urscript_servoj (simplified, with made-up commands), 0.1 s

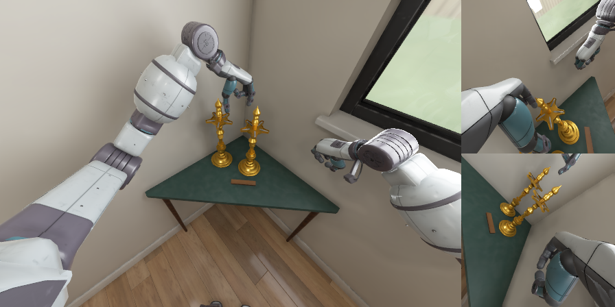R joints 23 55 -13 129 42 -75 -2, 574 -325 297, 20 -28 -94, 82 58 0, 0, tips 24 45 133, 27 71 136, 9 55 93. L joints 67 24 -33 102 63 -93 -5, 700 34 460, 0 -1 -100, -55 83 -1, 50, tips 21 -10 154, 21 -106 155, 8 -55 93. Torso joints 547. Base. Head 6 48. Camera 135 8 804, 67 7 -74, 10 -100 0
right: servoj([0.3963, 0.9517, -0.2215, 2.2518, 0.7261, -1.3049, -0.0393])
right: rq_move(255)
right: set_thumb([0.024, 0.045, 0.133])
right: set_index([0.027, 0.071, 0.136])
right: set_middle([0.009, 0.055, 0.093])
left: servoj([1.1631, 0.4200, -0.5827, 1.7809, 1.0958, -1.6231, -0.0931])
left: rq_move(148)
left: set_thumb([0.021, -0.010, 0.154])
left: set_index([0.021, -0.106, 0.155])
left: set_middle([0.008, -0.055, 0.093])
set_torso([0.547])
set_base([0.000, 0.000, 0.0000])
set_head([0.0995, 0.8388])

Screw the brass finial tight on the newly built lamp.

right: servoj([0.3982, 0.9516, -0.2227, 2.2526, 0.7244, -1.3077, -0.0384])
right: set_index([0.026, 0.071, 0.136])
right: set_middle([0.008, 0.055, 0.092])
left: servoj([1.0874, 0.5052, -0.5385, 1.8970, 1.0812, -1.6306, -0.0039])
left: rq_move(141)
left: set_thumb([0.021, -0.007, 0.154])
left: set_index([0.021, -0.108, 0.155])
set_base([0.000, 0.000, -0.0001])
set_head([0.0984, 0.8388])
